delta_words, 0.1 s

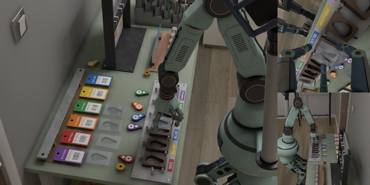R 102 1251 1161, 0 100 0, -98 0 19, 74, tips 0 -44 147, 39 23 147, -40 22 147. Base. Camera 2121, 0 68 73, 100 0 0

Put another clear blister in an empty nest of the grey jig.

R right 5 down 6 near 6 tipaway 0 close 2t500500500i498500500m502500500
